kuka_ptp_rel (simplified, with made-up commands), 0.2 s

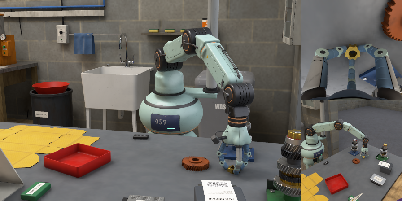R joints -30 62 54 -4 58 -160, 559 340 15, 0 0 -100, -97 -22 0, 33, tips 0 -23 145, 23 14 146, -21 12 145. Torso joints 287. Base. Camera 1669 333 487, -95 -24 -22, -24 97 -1

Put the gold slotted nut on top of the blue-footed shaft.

PTP_REL {A1 0.00, A2 0.03, A3 -0.05, A4 0.00, A5 0.02, A6 0.00}
GRIP(18.2)
SET_thumb({thumb_x 0.0, thumb_y -1.2, thumb_z 1.4})
